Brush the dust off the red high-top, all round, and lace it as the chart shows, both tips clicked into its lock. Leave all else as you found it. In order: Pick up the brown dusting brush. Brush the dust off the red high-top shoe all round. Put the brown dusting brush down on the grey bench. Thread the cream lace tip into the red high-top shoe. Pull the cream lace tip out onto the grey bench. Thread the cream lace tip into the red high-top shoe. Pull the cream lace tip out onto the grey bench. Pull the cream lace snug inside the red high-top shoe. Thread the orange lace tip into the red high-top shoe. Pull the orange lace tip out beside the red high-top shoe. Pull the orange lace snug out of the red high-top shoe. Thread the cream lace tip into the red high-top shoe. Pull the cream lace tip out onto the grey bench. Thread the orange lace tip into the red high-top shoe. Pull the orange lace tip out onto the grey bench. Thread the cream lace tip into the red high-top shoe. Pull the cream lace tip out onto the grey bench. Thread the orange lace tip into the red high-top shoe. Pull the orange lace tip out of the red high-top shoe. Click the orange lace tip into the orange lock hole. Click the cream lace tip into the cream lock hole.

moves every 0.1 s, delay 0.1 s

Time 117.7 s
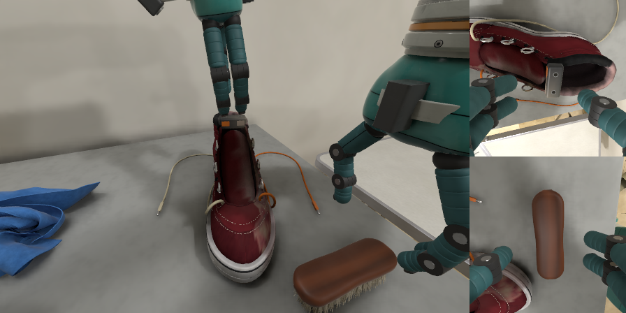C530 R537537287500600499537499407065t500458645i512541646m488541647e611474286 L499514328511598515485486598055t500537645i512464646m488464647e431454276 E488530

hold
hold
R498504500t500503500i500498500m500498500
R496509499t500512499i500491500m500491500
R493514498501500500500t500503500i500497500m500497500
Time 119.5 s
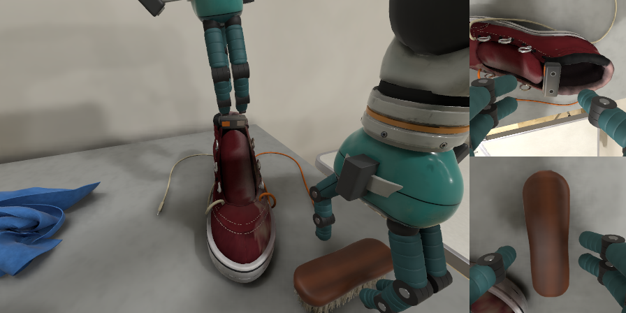C530 R532551286500600500536500407058t500462645i512536646m488537647e607484287 L499514328511598516485486598055t500537645i512464646m488464647e431454276 E488530

R500513500
R500508500
R500504500
hold
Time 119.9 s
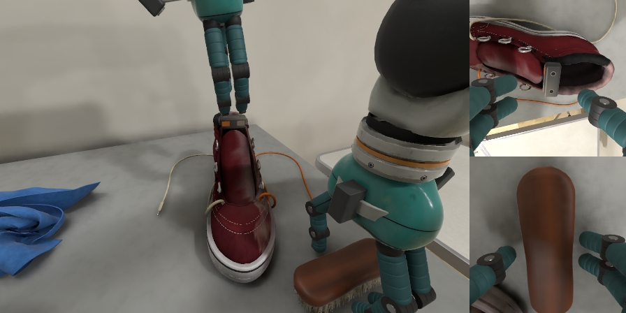C530 R532556286500600500536500407058t500462645i512536646m488537647e606487287 L499514328511598516485486598055t500537645i512464646m488464647e431454276 E488530

R500500500
hold
Rt500504500i500496500m500496500
Rt500505500i500495500m500495500
Rt500505500m500495500
Rt500505500i500495500m500495500
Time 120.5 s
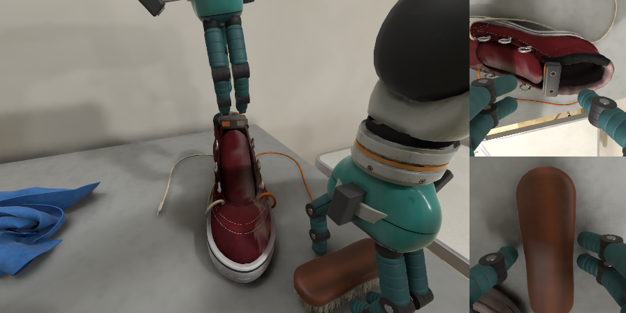C530 R532557286500600500536500407052t500465645i512534646m488534647e607487287 L499514328511598516485486598055t500537645i512464646m488464647e431454276 E488530

Rt500505500i500495500m500495500
Rt500505500i500495500m500495500
Rt500505500i500495500m500495500
Rt500505500i500495500m500495500
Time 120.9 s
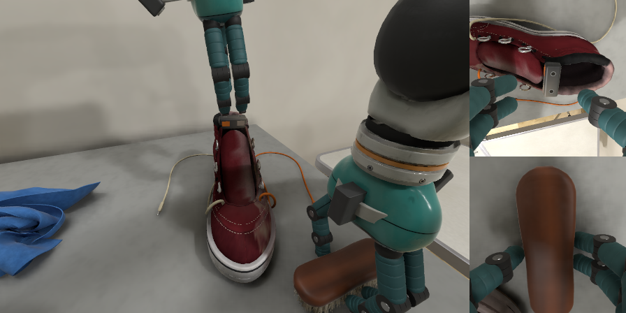C530 R532557286500600500536500407041t500470645i512528646m488528647e607487287 L499514328511598516485486598055t500537645i512464646m488464647e431454276 E488530

Rt500505500i500496500m500495500
Rt500505500i500495500m500495500
Rt500501500i500499500m500499500
Rt500513495i500490497m500490497
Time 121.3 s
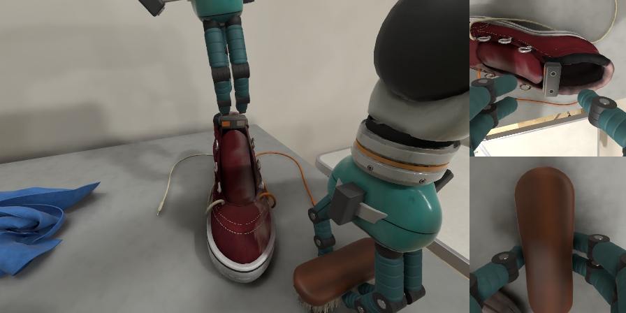C530 R532557285500600500536500407032t500475646i512524647m488524647e606487287 L499514328511598516485486598055t500537645i512464646m488464647e431454276 E488530

Rt500526489i500481493m500480493
Rt500533483i500474489m500473489
Rt500531484
Rt500531484i500473489m500472488
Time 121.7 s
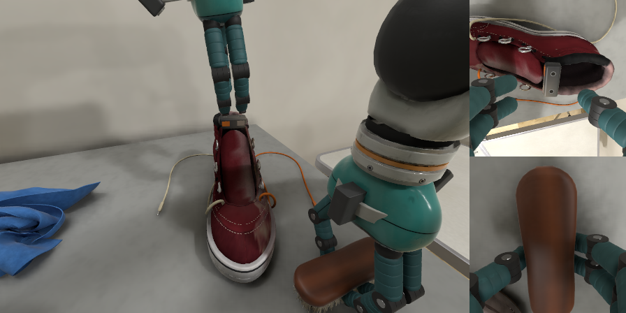C530 R532557286500600500536500407027t500479644i512523646m488523646e607487287 L499514328511598516485486598055t500537645i512464646m488464647e431454276 E488530

Rt500530485
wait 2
R500495500 L501507503t500492500i500508501m500509500
R500489500 L502513506500501500500t500496499i500503500m500503499e506505501
R499482501500502503500 L502519506t500485497i500511498m500512498e506508502
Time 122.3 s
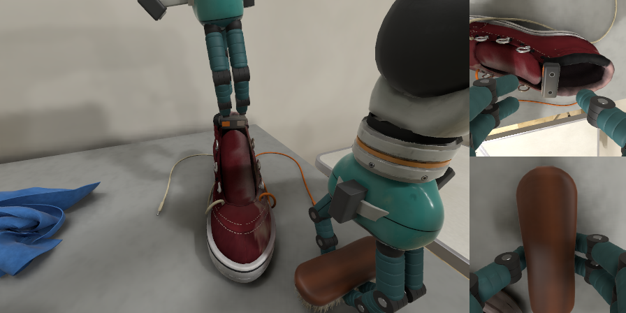C530 R532555285500600500536500407027t500479644i512523646m488523646e607487287 L500516329511598516485486598048t500533646i512468647m488468647e432455277 E488530

R496477501500505507500 L502519505500501499500t500495500i500505500m500505500e504510502
R493476500499511513500 L501516502t500497501
R489476501498516519500 L500508502t500495500i500504500m500504500
R487478501496518523500 L500504500t500482494i500514496m500514496
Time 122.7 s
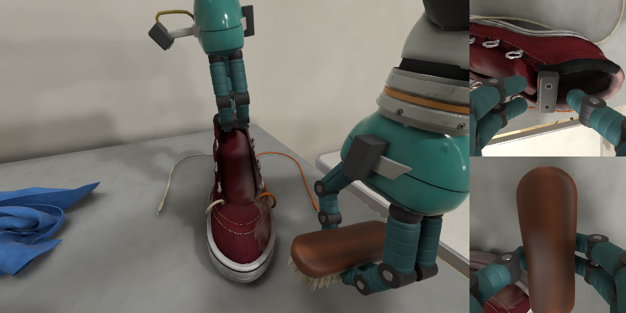C530 R530546286486599500525504403027t500479644i512523646m488523646e611482285 L500523331512598516486486598035t500526645i512473646m488474646e434459277 E488530

R487480501496518524500 Lt500496499i500503499m500503499
R490484502496515520500 Lt500507502i500497501m500497501
R493489501496510514500 Lt500512503
R496494501498505508500 Lt500507502
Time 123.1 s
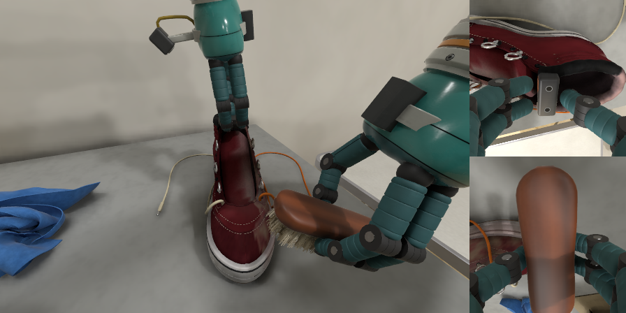C530 R524538287457590502500502400027t500479644i512523646m488523646e622479275 L500524331512598516486486598028t500523644i512477646m488478646e433459277 E488530

R498498500499502503500 Lt500502501
hold
Lt500499500
L500500500t500495499i500503500m500504500
Lt500494499i500504500
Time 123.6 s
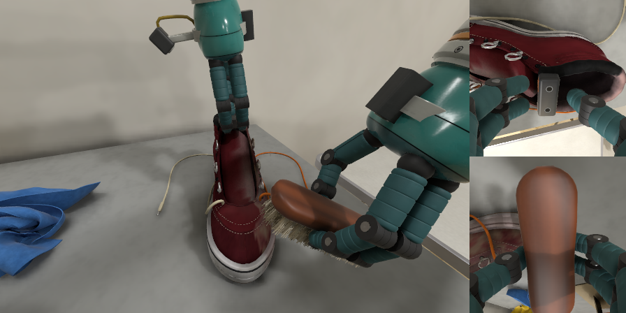C530 R523537287453588502496500400027t500479644i512523646m488523646e624479273 L500524331512598516486486598034t500527646i512475646m488476646e434459277 E488530

Lt500495500m500504500
Lt500496500i500504500m500504500
Lt500496500i500504500m500504500
Lt500495500i500504500m500504500
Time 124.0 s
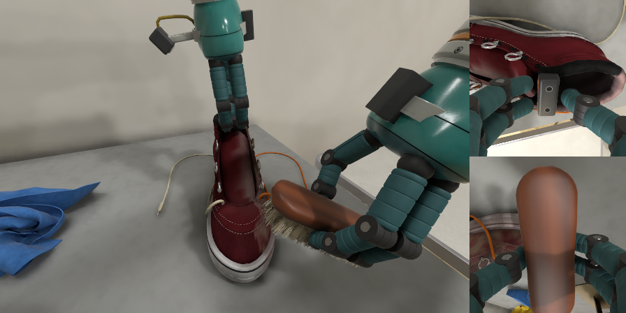C530 R523537287453588502497500400027t500479644i512523646m488523646e624479273 L500524331512598516486486598024t500521645i512479646m488480646e434459277 E488530

Lt500496500i500504500m500504500
Lt500496500i500504500m500504500
Lt500501500i500504500m500504500
Lt500499500i500499500m500501500
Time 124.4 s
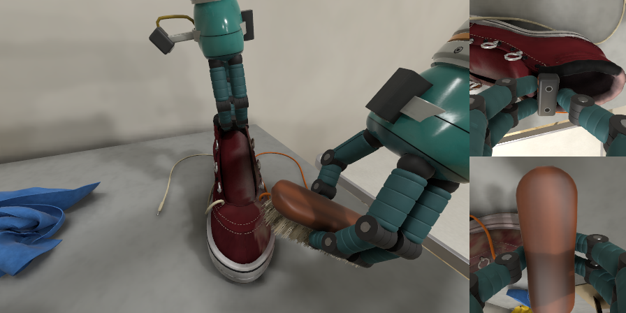C530 R523537287453588502497500400027t500479644i512523646m488523646e624479273 L500524331512598516486486598016t500518646i512484647m488485647e434459277 E488530

Lt500486495i500508497m500509497
Lt500473487i500517492m500518492
Lt500467480i500525488m500525487
hold
Li500525488m500526487
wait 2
R498504500 L500503500
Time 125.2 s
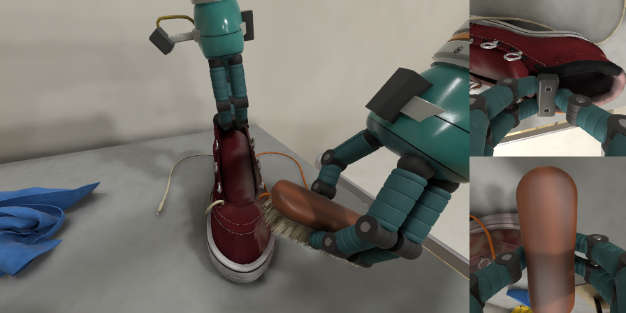C530 R523537287453588502497500400027t500479644i512523646m488523646e624479273 L500524331512598515486486598011t500514645i512485646m488485646e434459277 E488530

R496508500 L500505500
R494512500
R493514500 L500504499
R493515500
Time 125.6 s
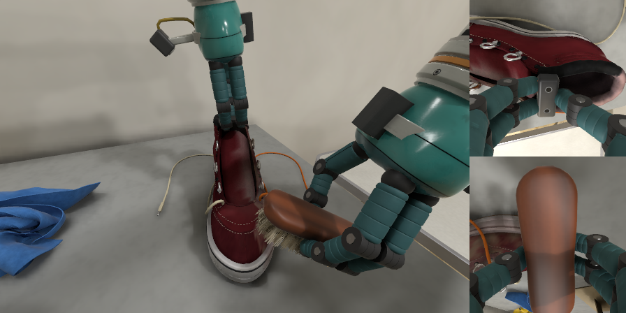C530 R521541287453588501497500400027t500479644i512523646m488523646e623482274 L500524331512598516486486598011t500514645i512486645m488486646e434460277 E488530

R493513501
R494510501
R496507500t500529486i500472489
R498503500
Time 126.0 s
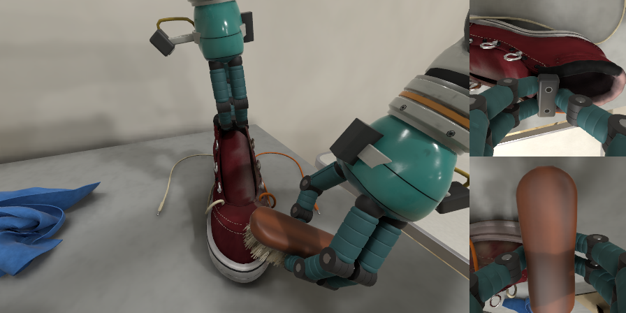C530 R519546287453588501497500400027t500479644i512523646m488523646e620487276 L500524331512598516486486598011t500514645i512486645m488486646e434460277 E488530

R499501500
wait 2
R500500501
R499502501
R497504500
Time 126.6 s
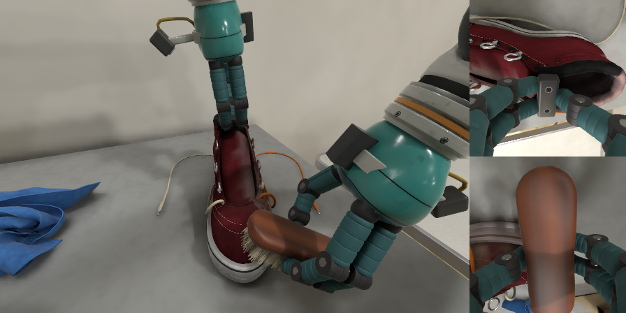C530 R518547287453588502497500400027t500479644i512523646m488523646e620488276 L500524331512598516486486598011t500514645i512486645m488486646e434460277 E488530

R497505500
R498505500
R498505500
R500500500 L500500500
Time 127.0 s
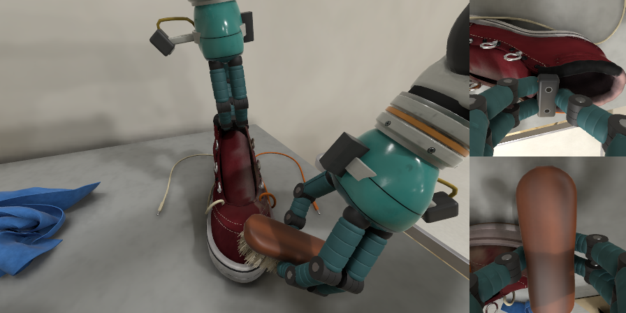C530 R517549287453588502497500400027t500479644i512523646m488523646e619490276 L500524331512598516486486598011t500514645i512486645m488486646e434460277 E488530

hold
hold
hold
hold
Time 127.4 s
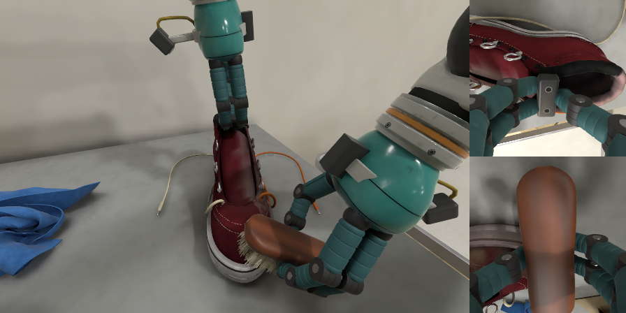C530 R517549287453588502497500400027t500479644i512523646m488523646e619489276 L500524331512598515486486598011t500514645i512486645m488486646e434460277 E488530

hold
hold
R495498500
R488494501
R483492501
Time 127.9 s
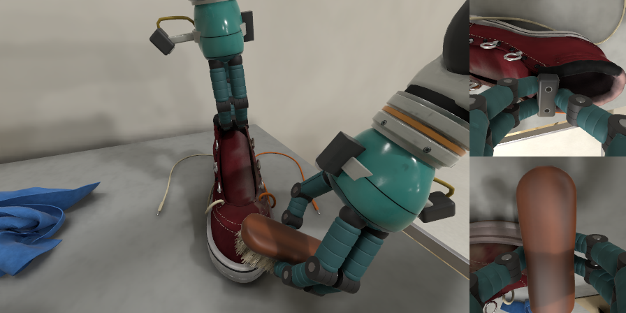C530 R516548287453588502497500400027t500479644i512523646m488523646e618490277 L500524331512598516486486598011t500514645i512486645m488486646e434460277 E488530

R482492501
R491497501
R504504501 Li500524489
R515509500
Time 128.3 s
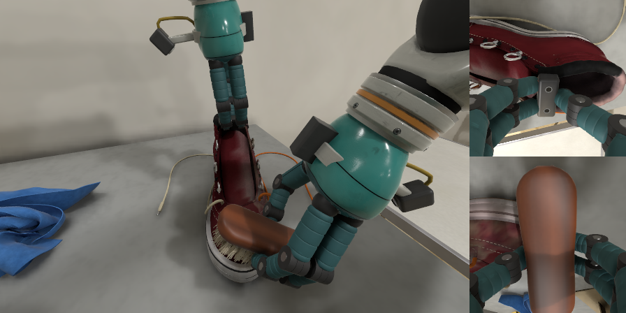C530 R511545287453588501497500400027t500479644i512523646m488523646e613491281 L500524331512598516486486598011t500514645i512486645m488486646e434460277 E488530

R519511500
R510506500
R495498500
R484493500
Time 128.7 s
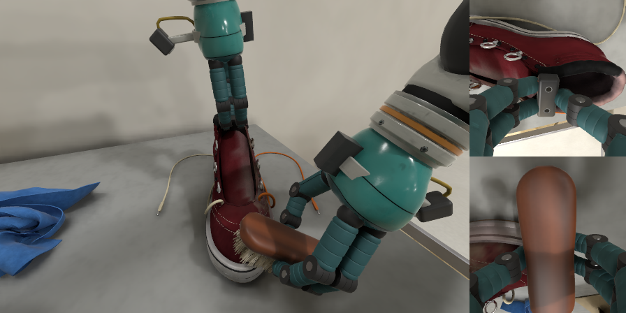C530 R516548287453588502497500400027t500479644i512523646m488523646e617490277 L500524331512598515486486598011t500514645i512486645m488486646e434460277 E488530

R481491501
R491496501
R504503501t500529487i500472488m500472488
R514509501
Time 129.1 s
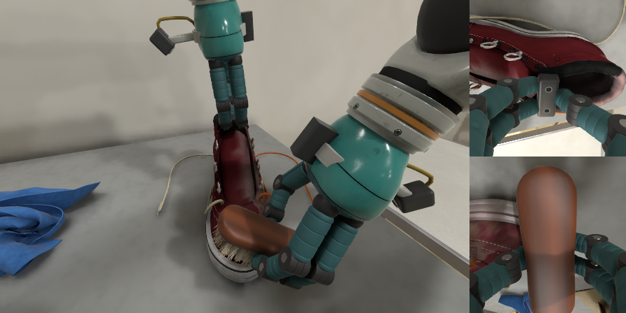C530 R511545287453588502497500400027t500479644i512523646m488523646e613491281 L500524331512598515486486598011t500514645i512486645m488486646e434460277 E488530

R518511500
R510506500
R496498500
R485493501
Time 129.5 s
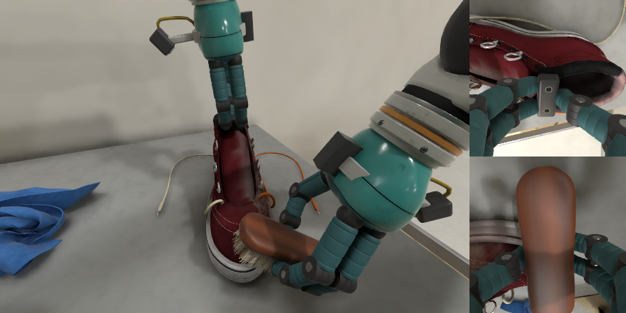C530 R515548287453588502497500400027t500478644i512522646m488522646e617490277 L500524331512598515486486598011t500514645i512486645m488486646e434460277 E488530

R481492501
R490496501
R504503501
R514508501
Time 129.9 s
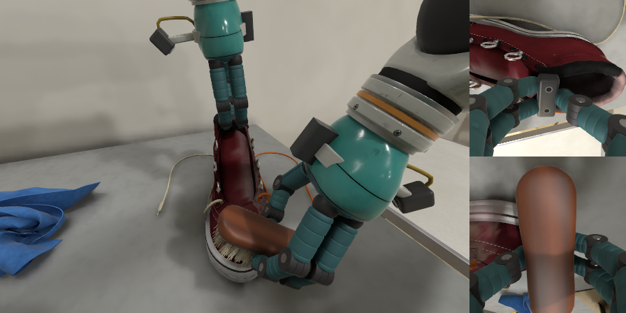C530 R511545287453588501497500400027t500478644i512522646m488522646e613491281 L500524331512598515486486598011t500514645i512486645m488486646e434460277 E488530

R519511500
R514509500
R506504500
hold
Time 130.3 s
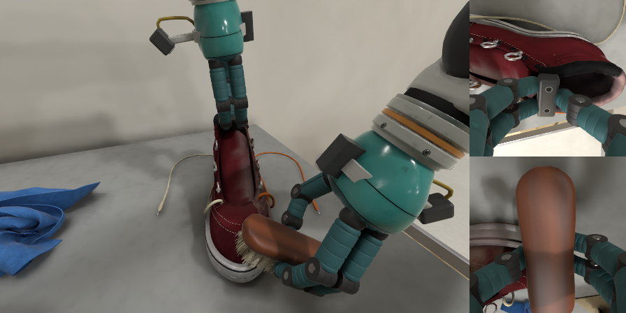C530 R517549287453588502497500400027t500478644i512522646m488522646e618490276 L500524331512598515486486598011t500514645i512486645m488486646e434460277 E488530

hold
R508497500
R516494500500501499500
R525492505500500496500
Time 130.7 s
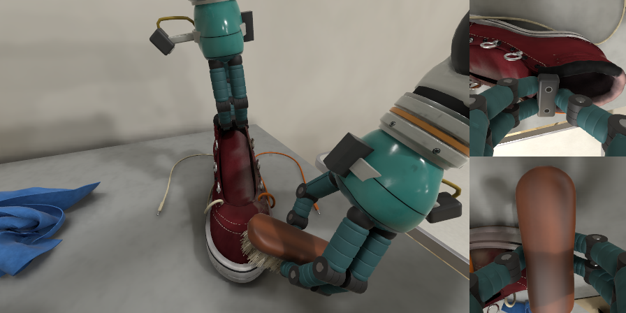C530 R518548287453588502497500400027t500478644i512522646m488522646e619489276 L500524331512598515486486598011t500514645i512486645m488486646e434460277 E488530

R529493513500499493500
R528498522499498489500
R524504526499498486500
R512507521500498489500
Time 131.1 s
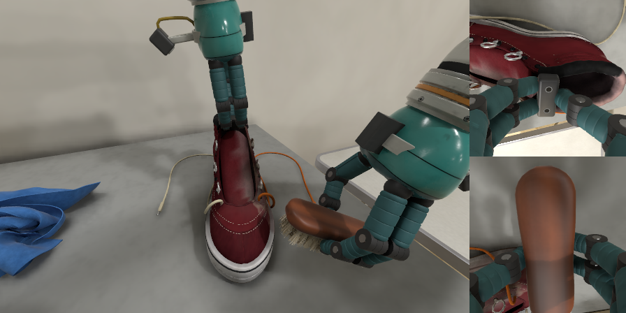C530 R530546292462592501498500400027t500478644i512522646m488522646e624481274 L500524331512598515486486598011t500514645i512486645m488486646e434460277 E488530

R501507512500499493500 Li500523490m500526487
R495506505
R494504501
R496502499
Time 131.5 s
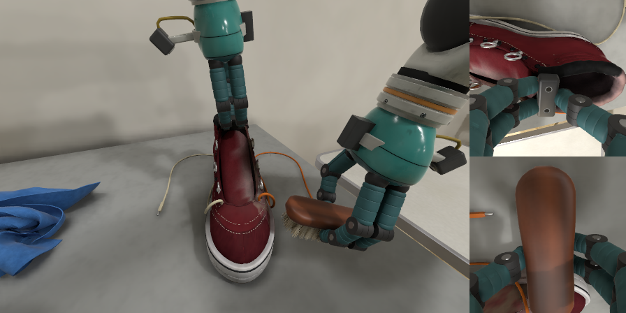C530 R532550298473596500499500400027t500478645i512522646m488522646e619482278 L500524331512598515486486598011t500514645i512486645m488486646e434460277 E488530

hold
R500500500
hold
R500500500
R498500500
R495500500
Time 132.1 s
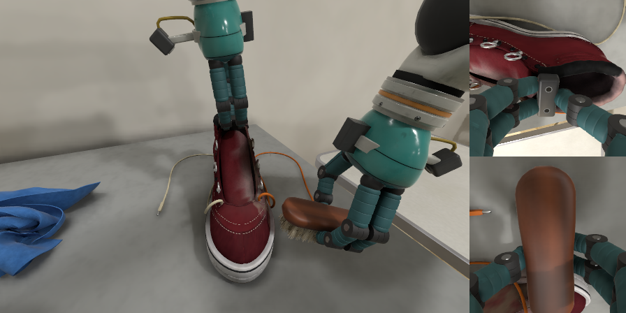C530 R531550298473596500499500400027t500478644i512522646m488522646e618482279 L500524331512598515486486598011t500514645i512486645m488486646e434460277 E488530

R494500500
R494500500
R494500500
R494500500
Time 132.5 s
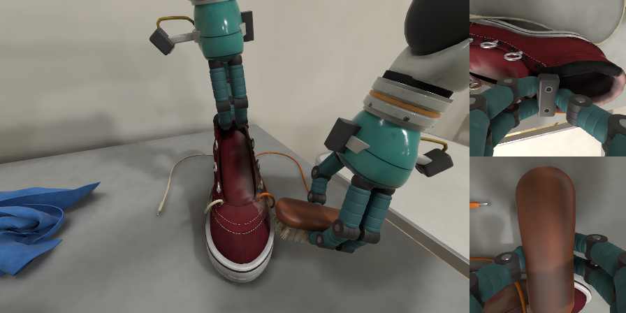C530 R528550298473596500499500400027t500478644i512522646m488522646e617483280 L500524331512598515486486598011t500514645i512486645m488486646e434460277 E488530

R494500500
R500500500i500472487 L500500500
hold
hold
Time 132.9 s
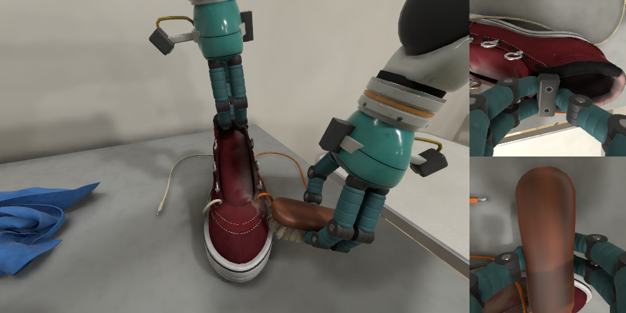C530 R528550298473596500499500400027t500478645i512522646m488522646e616484281 L500524331512598515486486598011t500514645i512486645m488486646e434460277 E488530

R500500500
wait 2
R501499502500499500500
R501499511500497500500
R500499520500495500500
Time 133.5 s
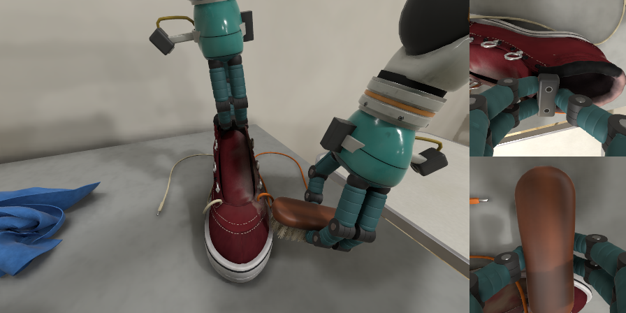C530 R528550299473596500501500400027t500478645i512522646m488522646e616484281 L500524331512598515486486598011t500514645i512486646m488486646e434460277 E488530

R498499523500493500500
R497499524500493500500
R496499525500495501500
R495499525500497502500
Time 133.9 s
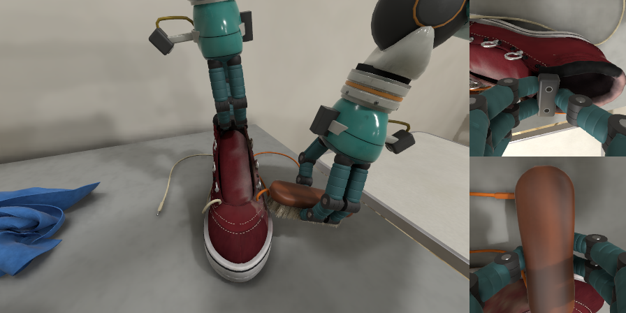C530 R528550308473596497510500400027t500478645i512522646m488522646e613483283 L500524331512598515486486598011t500514645i512486645m488486646e434460277 E488530

R495499526500498503500
R494499525500498504500
R494499525500499505500
R493498525500500505500
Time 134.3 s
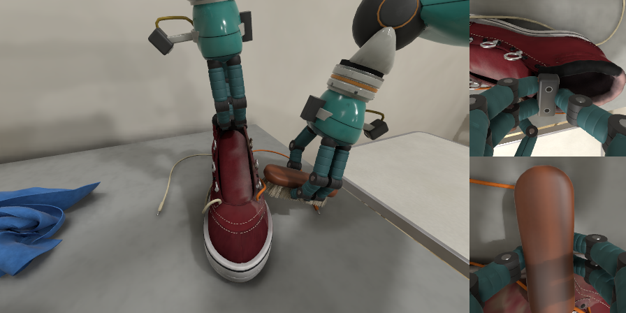C530 R526549319469595495514499401027t500478645i512522646m488522646e610484285 L500524331512598515486486598011t500514645i512486645m488486646e434460277 E488530

R493498525500500504500
R493498525
R494498525500501502500
R493498525
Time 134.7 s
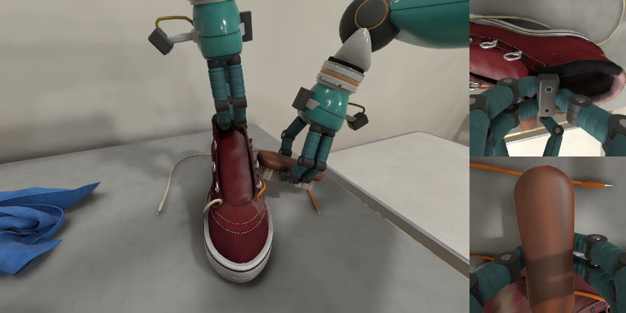C530 R525549329464593494514500401027t500478645i512522646m488522646e606486287 L500524331512598515486486598011t500514645i512486646m488486646e434459277 E488530

R494499525
R496500525
R495500525
R494500525500499500500
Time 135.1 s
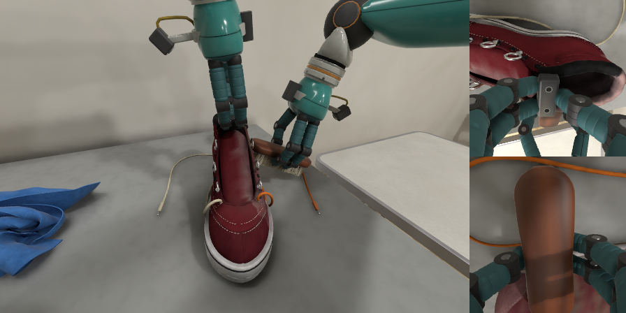C530 R522548340463593495514500401027t500478645i512522646m488522646e599487291 L500524331512598515486486598011t500514645i512486646m488486646e434459277 E488530

R493499525500498500500
R493500524501497500500
R493500523501497500500
R494500519
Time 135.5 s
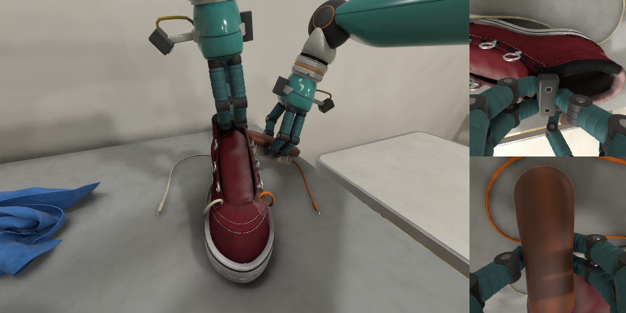C530 R520549351463593493517500402027t500478645i512522646m488522646e588487295 L500524331512598515486486598011t500514645i512486646m488486646e434459277 E488530

R499500502
R504499485501502500500
R506500476500503500500
R504500475500503500500
